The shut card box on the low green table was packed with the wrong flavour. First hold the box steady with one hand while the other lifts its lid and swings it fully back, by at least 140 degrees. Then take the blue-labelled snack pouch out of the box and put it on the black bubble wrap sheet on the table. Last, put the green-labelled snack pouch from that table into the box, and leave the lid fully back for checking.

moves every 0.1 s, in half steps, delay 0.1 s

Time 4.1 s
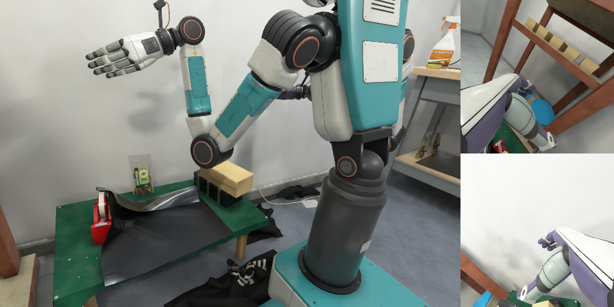C525 R538547509413520454452491587093t515490622i521603619m504605623r487605619l472601598e654574467 L423515412408536515513491599093t515510622i521397619m504395623r487394619l472398598e492573411

hold
R500492500e510486510 L501492498e523496536
R501474498502500501500e526458524 L501476498502500501500e557478590
R503458499e531438531 L504460498e577450615
R501452498e527432529 L502454497e578428611
R500456500e523432524 L500456500e573420594
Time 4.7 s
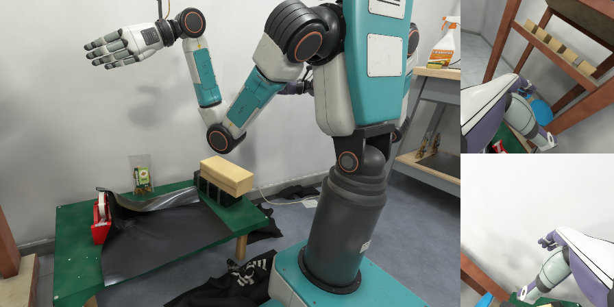C525 R538541509413520455452490587093t515490622i521603619m504605623r487605619l472601598e658566472 L423508412408535516513490599093t515510622i521397619m504395623r487394619l472398598e501567427

R500466500e520434518 L499464502e571420574
R500482500498500499500e519446515 L499480502e565432560
R500496500e514472512 L501496503498500499500e544460543
Re506494506 Le518486522
hold
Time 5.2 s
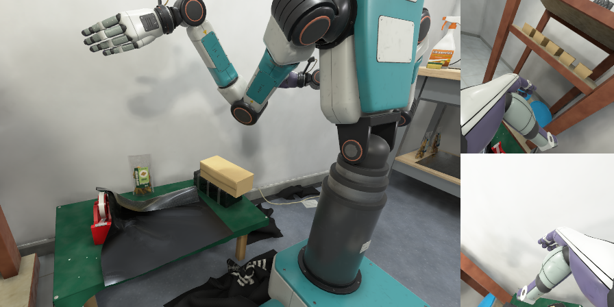C525 R538535509413520454452491587093t515490622i521603619m504605623r487605619l472601598e663551477 L423502412408536516513491599093t515510622i521397619m504395623r487394619l472398598e518549446

hold
hold
hold
Ri498500500m500487501r500495501l500499500
Ri496500500m500463495r500474502l501486506
Ri495500500m501442477r501442488l504458504
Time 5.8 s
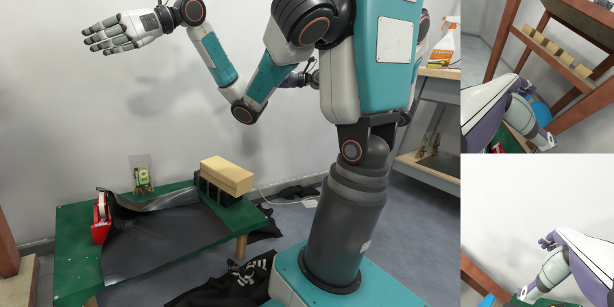C525 R538535509413520454452491587093t515490622i520603619m504597624r487602620l472600599e663551477 L423502412408536516513491599093t515510622i521397619m504395623r487394619l472398598e519548447

Rm502449467r503437465l508440486
Rm502469470r504456462l508449469
Rr503482470
Rm501496493r501497489
Rr500499495l502498494
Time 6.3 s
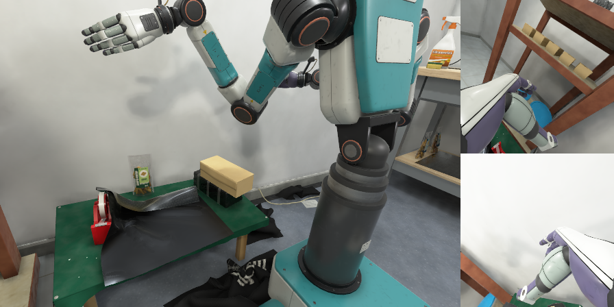C525 R538535509413520454452491587065t515490622i516603619m506537589r491532582l480534576e663551477 L423502412408536516513491599093t515510622i521397619m504395623r487394619l472398598e519548447

R500500500r500499497
R499506497493500501500r500499497l501499498
R498518492478500502500l501500498
R497530485461502503500e500510479
R497542477447502504500l501500499e501512473
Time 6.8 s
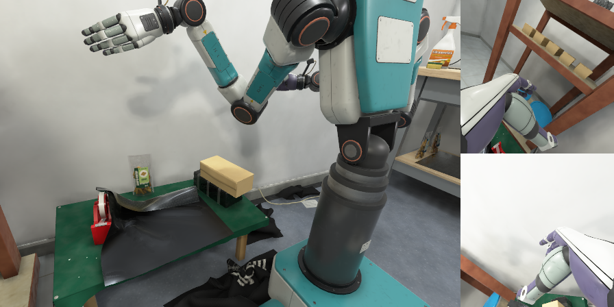C525 R537538508413514453452501588065t515490622i516603619m507536587r491532579l481533571e663552476 L423502412408536516513491599093t515510622i521397619m504395623r487394619l472398598e519548447

R497556473431502505500e500518463
R495568468417506504500e499522453
R496578459406508504500e499522444
R498588451396508505500e500520438
R502598444388512503500e502518432
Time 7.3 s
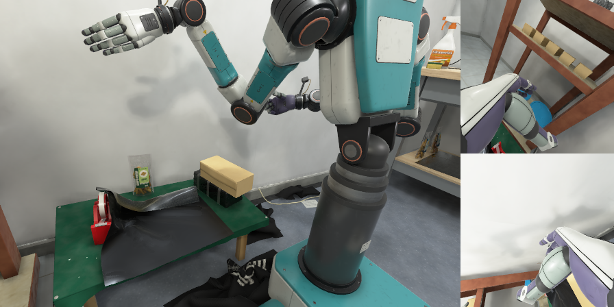C525 R536554499411474462455561565065t515490622i516603619m507536587r491532578l481532571e663557464 L423502412408536516513491599093t515510622i521397619m504395623r487394619l472398598e519548447

R503604433382514502500e501516425
R505606422377516502500e500512422
R510606414376518499500e501506420
R513606404377520497500e502502419
R513600395383520496500
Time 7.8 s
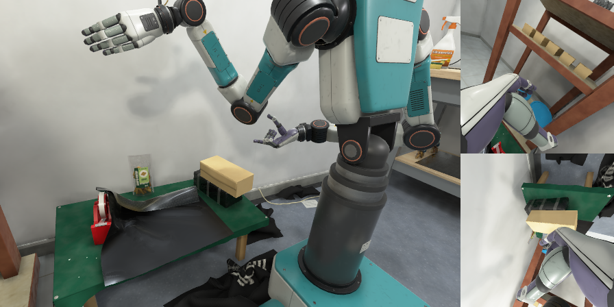C525 R538583480410461521456587476065t515490622i516603619m507536587r491532578l481532571e663560443 L423502412408536516513491599093t515510622i521397619m504395623r487394619l472398598e519548447

R514590391387520496500
R515578389395520496500
R515566392404520494500
R515552400417518492500e501486445
R513540411431514493500e499486453
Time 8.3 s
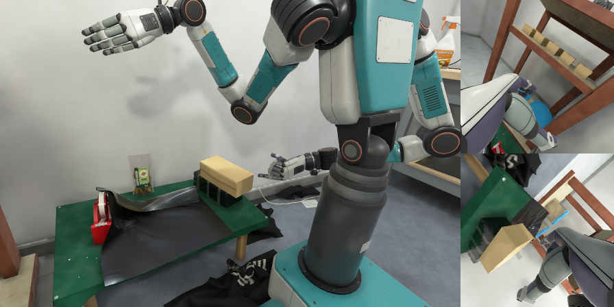C525 R542607451419508558447531421065t515490622i516603619m507536587r491532578l481532571e663559423 L423502412408536516513491599093t515510622i521397619m504395623r487394619l472398598e519548447

R509528427445512496500e499490465
R507518447460510498500e499492477 L500500500
R504512468474506497500e500496488
R502504485
hold
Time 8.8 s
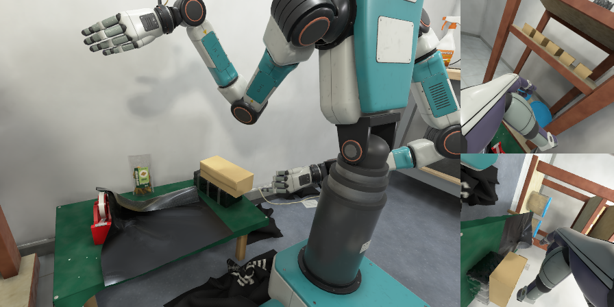C525 R544614436425534556440500420065t515490622i516603619m507536587r491532578l481532571e662556414 L423502412408536516513490599093t515510622i521397619m504395623r487394619l472398598e519548447

hold
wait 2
L498496499496500502500
L494492499490500506500
L487486502481502512500
L483478506472504516500
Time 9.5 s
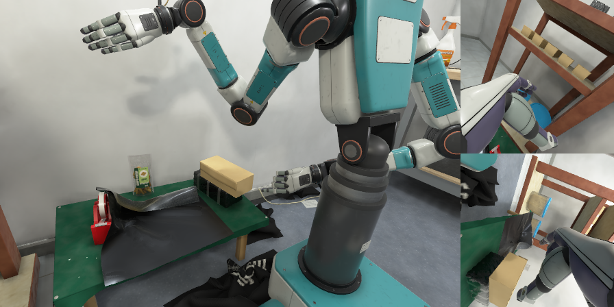C525 R544614436425534556440500420065t515490622i516603619m507536587r491532578l481532571e663556414 L422501412407534514513494599093t515510622i521397619m504395623r487394619l472398598e518549446

L480474512465506521500
L477470521457510526500
L478470538449514529500
L482476556443520532500
L489488576437528534500
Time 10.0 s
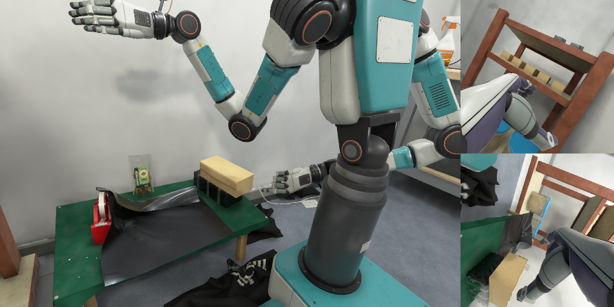C525 R544614436425534556440500420065t515490622i516603619m507536587r491532578l481532571e663556414 L416493417402519512518534592093t515510622i521397619m504395623r487394619l472398598e517560432

L499504596434534536500
L511528614432542535500
L525562627430550530500e510528377
L544596629429556524500e512518373
L566628622429562520500
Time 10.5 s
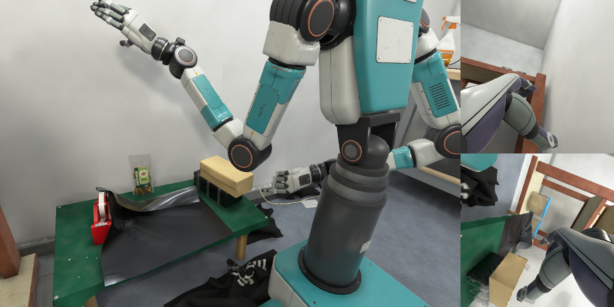C525 R544614436425534556440500420065t515490622i516603619m507536587r491532578l481532571e663556414 L418498446408504540523586545093t515510622i521397619m504395623r487394619l472398598e519570401

L585656606432568514500
L602676580436570507500
L616688552440568501500
L624690520443566495500e497466383
L629682488448564491500e496462394
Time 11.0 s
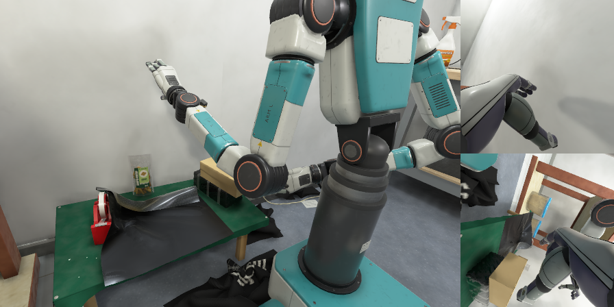C525 R544614436425534556440500420065t515490622i516603619m507536587r491532578l481532571e663556414 L444543473444533576516594471093t515510622i521397619m504395623r487394619l472398598e522569368

L626666463452558487500e495460407
L618642450459552484500e493460423
L606616443466544483500e492462438
L588590442472536484500e492468449
L568564449479528488500e493476464
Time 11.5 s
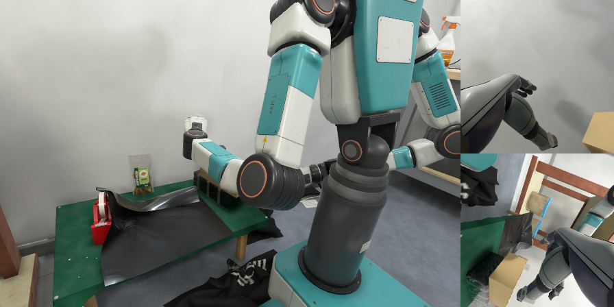C525 R544614436425534556440500420065t515490622i516603619m507536587r491532578l481532571e662556414 L479587464490569572500573431093t515510622i521397619m504395623r487394619l472398598e523559345

L545540466486518492500e495482476
L522520482491510495500e494490490
Le496496495
L501500498
hold
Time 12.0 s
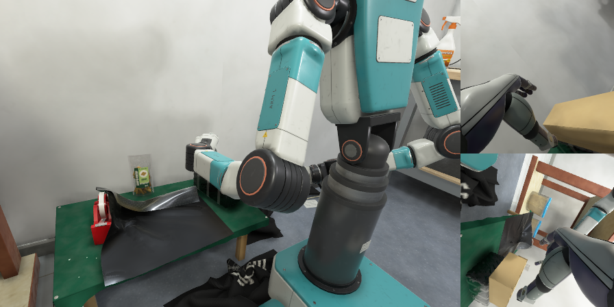C525 R544614436425534556440500420065t515490622i516603619m507536587r491532578l481532571e662556413 L490598455505577564493564423093t515510622i521397619m504395623r487394619l472398598e522555340

hold
hold
R485516510 L498508503503504499500t500499500i500501500m500501500r500501500l500501500
R469534522500498500500 L498518508505508498500t500496500i500504501m500504500r500505500l500503502
R452550532 L496524511507510499500t500495500m500505500
R443560536500496500500 L496524511507512499500m500505500r500504500
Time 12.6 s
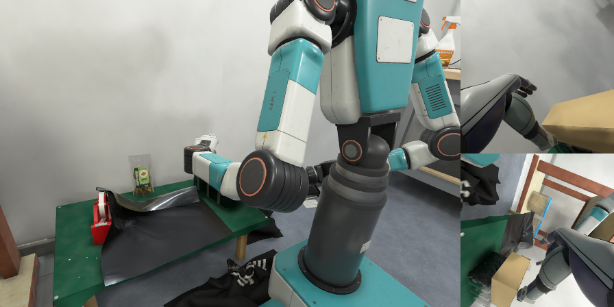C525 R541618438424534556441500419065t515490622i516603619m507536587r491532578l481532571e658559415 L490600456508576565492566425093t515508622i521398619m504396623r488396620l472400599e522557342

R443558536500496500500 L494530510508514498500t500498500l500502501
R450548536 L495536513508518498500t500499500m500501500
R457530531498498499500 L496538516508518498500i500496499
R464514523 L495538518509518496500t500495501i500499500m500502500
R473504512501502498500 L496538516511518497500t500499500i500498500m499500500l500498499
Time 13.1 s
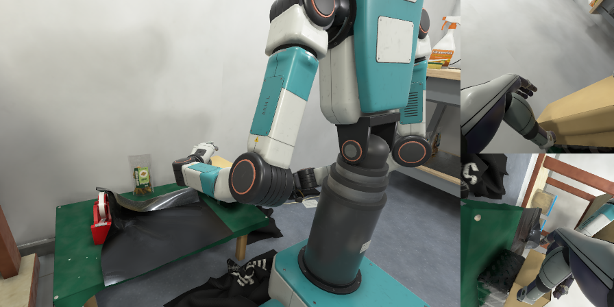C525 R526631448423534554443500418065t515490622i516603619m507536587r491532578l481532571e640568422 L489608460519570569482572432089t515504622i521399620m504401623r488400620l472403601e518563353

R480500503500508500500 L496536516510516499500i500503501m500499500l500499500
R486498501500516500500 L501530514505510498500i500499500m500499500
R488500505500524500500 L505526512503506499500t500501500i500503501
R490500506500524500500 L507522511500504500500t500501500
R496500502500518500500 L507518511
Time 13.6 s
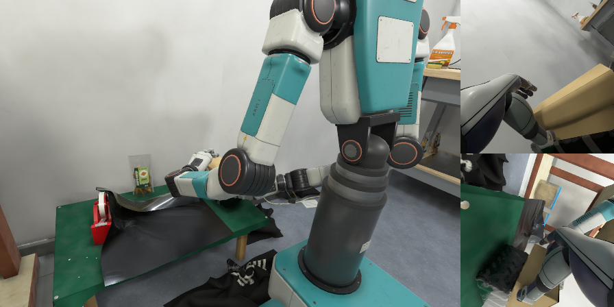C525 R521632451429534562434500425065t515490622i516603619m507536587r491532578l481532571e632568417 L489617464529564571476577441088t515503622i521399620m504401623r488400620l472402600e513566366

R499498502 L506510506
hold
L500500500500500500500
hold
hold
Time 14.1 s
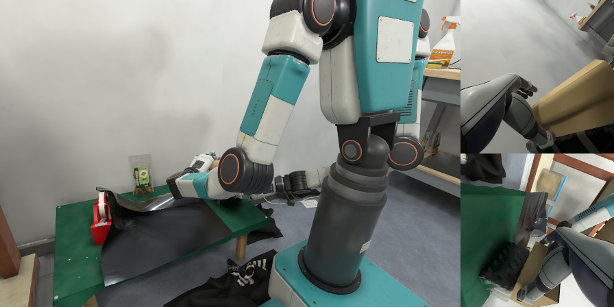C525 R520632451435534568428500431065t515490622i516603619m507536587r491532578l481532570e629567411 L490620465529564571475577441088t515504622i521401621m504401623r488400620l472402600e513567369

hold
Le483492490
Le461484480
Le450478479
L500498500e450476483
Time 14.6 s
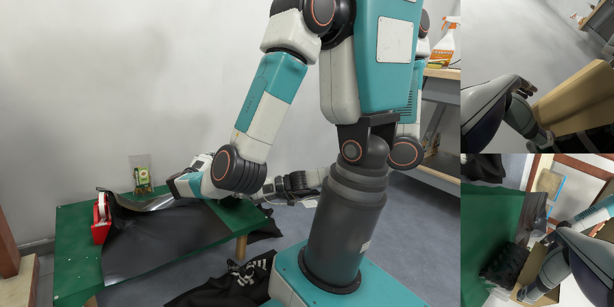C525 R520632451435534568428500431065t515490622i516603619m507536587r491532578l481532571e629567411 L490620466530564571476577441088t515504622i521401621m504401623r488400620l472402600e509565367

Le451476489
Le453476494
Le454476497
Le456476500
Le456476505
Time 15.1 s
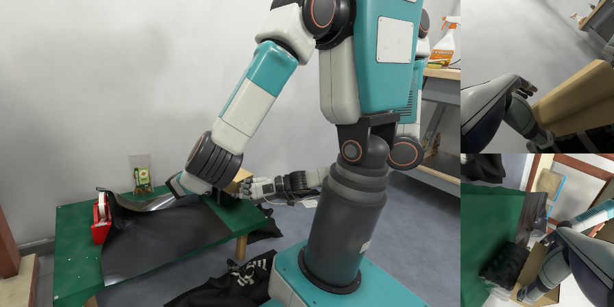C525 R520632451435534568428500431065t515490622i516603619m507536587r491532578l481532571e629567411 L490620466529564571476577441088t515504622i521401621m504401623r488400620l472402600e495558364

Rt500501500i500499500 Le459476507
Rt500505500i499496501 L504500505
Rt500508500i499493502 L509502508500502500500
Rt500503500 L512502511
Rt500503501i500497501m500500499r500500499 L510500510
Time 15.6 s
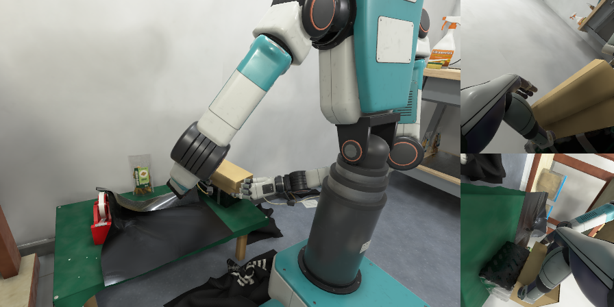C525 R520632451435534568428500431061t515494622i515602619m507536587r491532578l481532571e629567411 L491620467530564571475577441088t515504622i521401621m504401623r488400620l472402600e488554365

Rt500507502i501492503m500498496r500499496l501499497 L510500510500502500500
Rt500513502i501489503l502499496 L510498510
Rm500498496r500499496 L508486507
Rt500514501i500489502m500498496r500499496l502500496 L503472502
Rt500515501m500498496r500499496l502500496 L500464500e480478479
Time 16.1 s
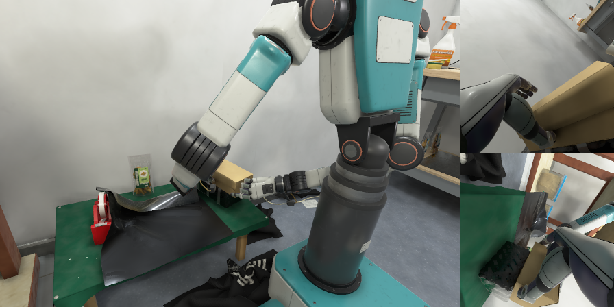C525 R520632451434534568428500430059t515493622i516600620m507534583r491531575l483531566e629567411 L494619469531564570475577441088t515505622i521401621m504401623r488400620l472402600e488555366

R500500500m500499496r500499496l501499496 L501462498
Rm500499496r500499496l501499496 L501456498
Rm500499496r500499496l500499496 L500450500
Rm500499496r500499496 L506444506
Ri500490503m500499496r500499496l500500498 L514442512
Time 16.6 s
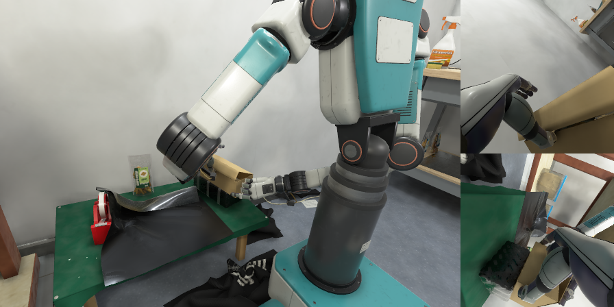C525 R520632451435534568428500431057t515494622i516600619m507532576r492529569l483530560e629567411 L494607469531564570475577441088t515505622i521401621m504401623r488400620l472402600e483548360

Rm500500496r500500496l501501498 L519440520
L526444526
L532448532
Rt500513502m500501498r500500497 L537454537
L540464539
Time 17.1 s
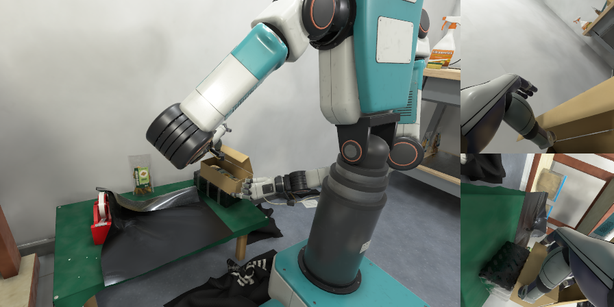C525 R520632451434534568428500431057t515494622i516600620m507532572r492529566l484531557e629567411 L501591476531564570475577441088t515505622i521401621m504401623r488400620l472402600e479544358

L545474542
L547484547499498502500
L549494548496498502500
L545504546492492502500
L539512545488486505500
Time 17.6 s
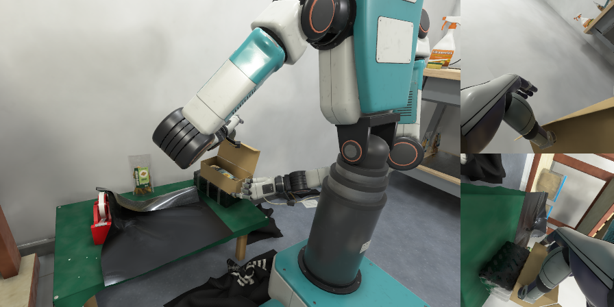C525 R520632451434534568428500430058t515493622i515599620m507533570r492528565l484531556e629567411 L513587489529566569475575439088t515504622i521401621m504401623r488400620l472402600e480548365

L535520540485484506500
L529524537485484506500
L524528530485486506500
L518526524484486505500
Rt501515501i500491502 L501512507485482503500
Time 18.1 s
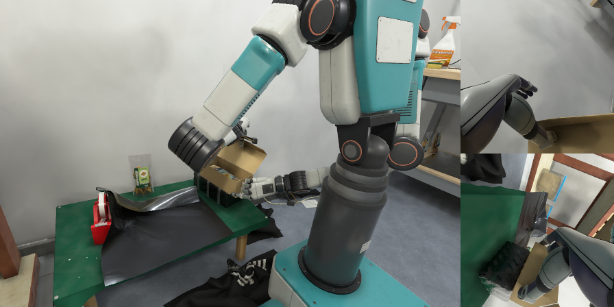C525 R520632451434534568428500430058t515493622i515599620m507533570r492528565l484531556e629567411 L521594499516577562481564426088t515504622i521401621m504401623r488400620l472402600e485555375

L479492484485476503500
L466484467483472502500
L462482465481470501500e495488472
L463488468482470499500
L465496469482470499500
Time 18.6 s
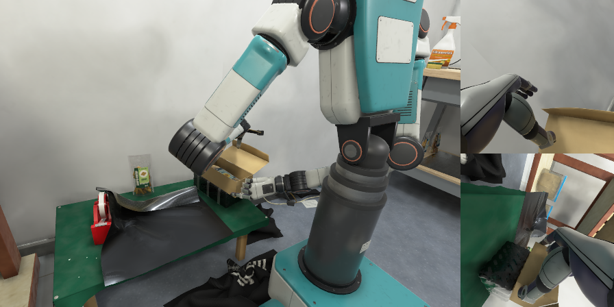C525 R520632451434534568428500430058t515493622i515600620m507533570r492528565l484531556e629567411 L514592493501586551501551414088t515504622i521401621m504401623r488400620l472402600e486555371

L468508471481470496500
L472514473481470496500
L474522474482470495500
L474524476482470495500
L474528476481470494500
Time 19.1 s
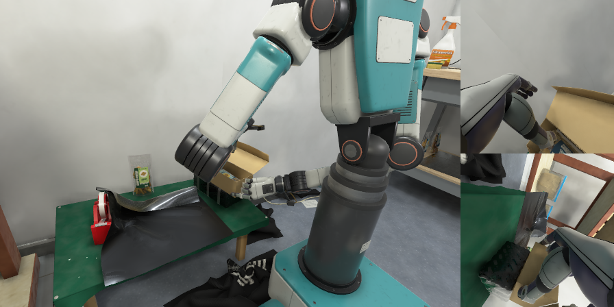C525 R520632451434534568428500430058t515493622i515600620m507533570r492528565l484531556e629567411 L505597484492594534528535411088t515504622i521401621m504401623r488400620l472402600e490556367

L473528475481470494500
L474528476482470495500
L475526479482472495500e515512511
L480520482486478497500e507508511
L486514488490484497500
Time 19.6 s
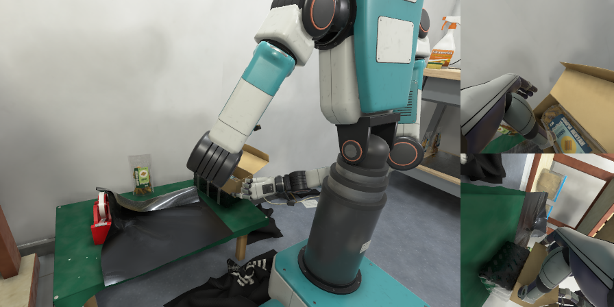C525 R520632451434534568428500430058t515493622i515600620m507533570r492528565l484531556e629567411 L498604477491598515554517418088t515504622i521401621m504401623r488400620l472402600e495560368

L492508493494490499500
hold
L500498500500500500500
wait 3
Lt500502500i501498499m501499500r500509501l500504502
Lt500504500i502496499m502496500r500534496l501521505
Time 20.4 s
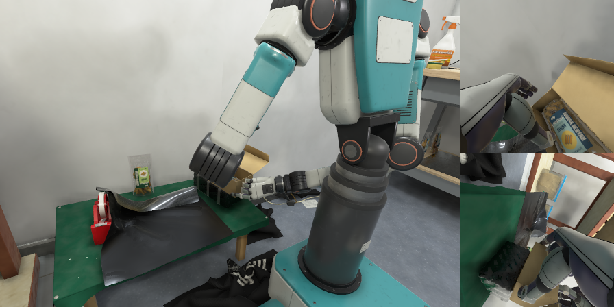C525 R520632451434534568428500430058t515493622i515600620m507533570r492528565l484531556e629567411 L496606476492599511559514420088t515504622i521401621m504401623r488400620l472402600e497561369

Lt500505500i502495499m502495500r502559476l506547497
Lm502495500r503553464l509556477
Lt500502500r503532467l507540469
Lm500499500r501510483l505519474
Lr501502495l502506487
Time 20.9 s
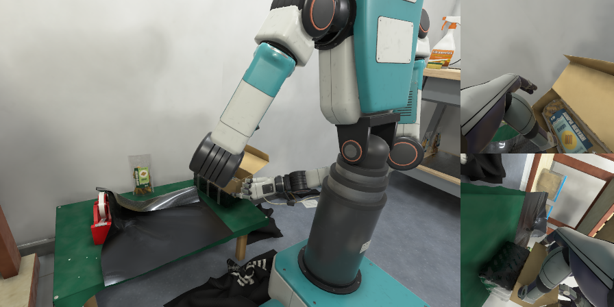C525 R520632451434534568428500430058t515493622i515600620m507533570r492528565l484531556e629567411 L496606476492599511559514420093t515510622i523396619m507395623r490466585l479464581e497561369

L500500500t500499500i500501500m500501500r501502494l502502494
L500516500t500495500i500504501m500504500l501501497
Rt500515502 L500534500t500492500i500507502m500508500
L502546501t500490500i500509503m500510500
L502550501502502501500t500490500m500511500
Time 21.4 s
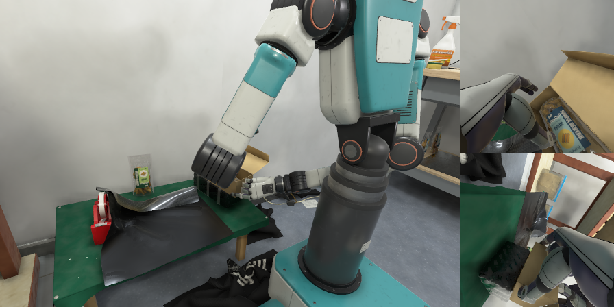C525 R520632451434534568428500430058t515493622i515600620m507533570r492528565l484531556e629567411 L496611476492599511559514420087t515504622i523402621m506401623r491468579l482468571e498561369

L502552501t500489500i500507502m500511500
L503550499t500490500i500507501m500510500
L503540499t500498500i500505501m500505500
L500530500t500500499i500505500m500503500
L500524500t500501500i500504500e500502504
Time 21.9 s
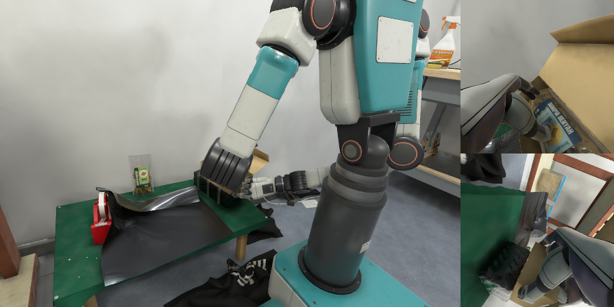C525 R520632451435534568428500431058t515493622i515600620m507533570r492528565l484531556e629567411 L497624476492599512558514420063t515492622i523412623m506415623r492469579l482468571e502564370

L503522499t500499500
L501516498t501498500
L501510498t501496500i500504500m500504499r500500499l501500499
Lt502488499i500509500m500509499r500501496l501501497
Ri501492502 Lt502484499i500511500m500511499l502501496
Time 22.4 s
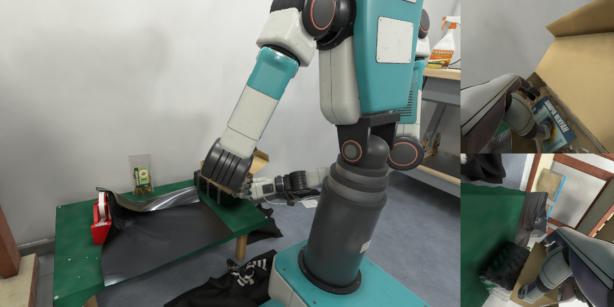C525 R520632451435534568428500431058t515493622i515600620m507533570r492528565l484531556e629567411 L497627476492599512558515420056t514488621i523417623m506417622r492469578l482468570e503564371

Lt501489499i500508500m500508499r500501496l502501496
Lt502485497i500509499m500509498r500501496l502501496
Lt502482496i499511499m500511498r500501496l501501496
Lt502483496i499510499m500511498r500501496l501501496
Lt502484496i499511499m499511498r500501496l501501496
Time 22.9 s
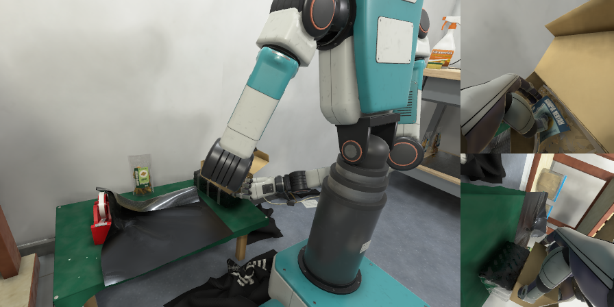C525 R520632451435534568428500431058t515493622i516600620m507533570r492528565l484531556e629567411 L497628476492599512558515420031t515474620i523429623m507428621r492470573l484470563e503564371

Lt502485496i500511499m499511498r500501496
Lt502486496i500510498m499510498r500501496l500500498
Lt501486496i500510498m500510498r500501496
Lt501486496i499509498m500510498r500501496l500499499
Lr500500496l500499499
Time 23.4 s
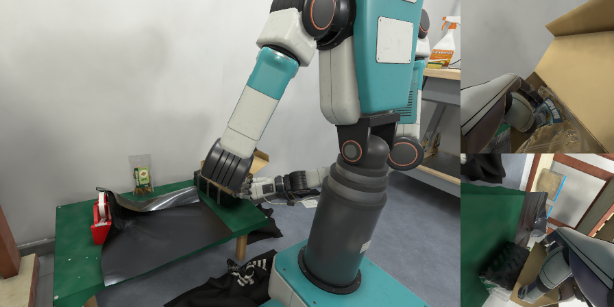C525 R520632451435534568428500431058t515493622i516600620m507533570r492528565l484531556e629567411 L497628476491599512558515420013t516466619i523438622m506437621r492472568l483470559e503564371

Lt502486495i499508498m500509497l500499499
Lt502486495i499509498m500509497l500499499
Lr500500497
Lt502486494i499508498m499508497
Lt502485494i499509498m499509497r500499498
